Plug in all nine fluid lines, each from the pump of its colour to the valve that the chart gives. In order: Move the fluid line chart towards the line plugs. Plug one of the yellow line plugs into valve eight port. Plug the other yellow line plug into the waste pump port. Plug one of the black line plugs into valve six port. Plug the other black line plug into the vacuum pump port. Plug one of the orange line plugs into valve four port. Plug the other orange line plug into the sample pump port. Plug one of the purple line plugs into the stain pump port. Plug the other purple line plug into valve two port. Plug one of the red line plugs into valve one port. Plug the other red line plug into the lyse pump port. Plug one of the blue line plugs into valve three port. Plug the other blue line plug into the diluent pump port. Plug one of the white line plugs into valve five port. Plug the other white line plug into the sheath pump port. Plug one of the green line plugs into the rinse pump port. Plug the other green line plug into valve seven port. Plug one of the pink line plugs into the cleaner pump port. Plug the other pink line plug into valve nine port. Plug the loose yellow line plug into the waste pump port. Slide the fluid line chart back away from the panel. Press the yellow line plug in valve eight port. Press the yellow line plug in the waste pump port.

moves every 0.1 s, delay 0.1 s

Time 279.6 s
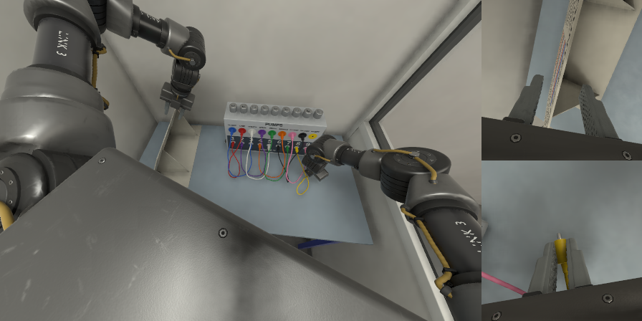C558 R594675346541588525553500415012e593576292 L427616382450587502587550497044e421519358 E528558

R506447508499466502500
R497452519500465501500e528451492
R485459529501466500500
R475466539502467499500
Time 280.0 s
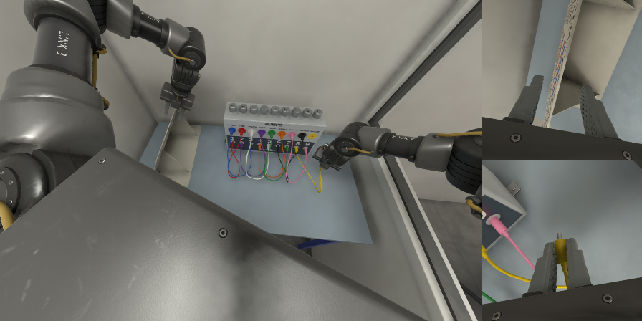C558 R594655351524589539584500446012e610556289 L427616382450587502587550497044e421519359 E528558

R472473541503468499500
R477481536504474499500
R484487526503481500500
R492493514502490500500e500502500
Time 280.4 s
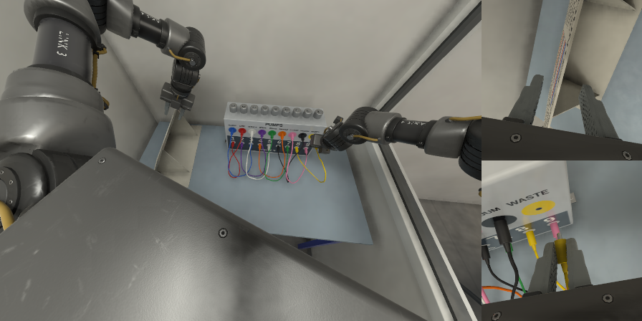C558 R585645365509587549599500483012e609548290 L427617382450587502587550497044e421519358 E528558

Re502502499
hold
R500500500
hold
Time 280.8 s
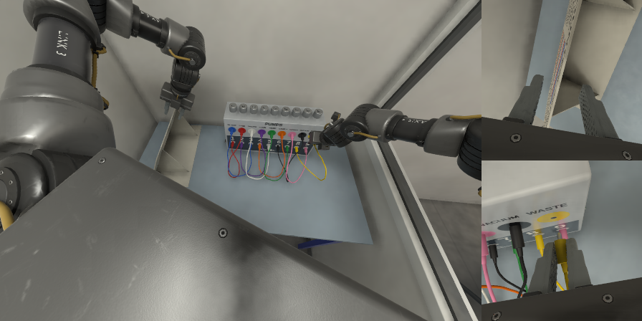C558 R584644368505586550599500489012e608548290 L427616382450587502587550497044e421519358 E528558

hold
hold
hold
R500500500
R500500503
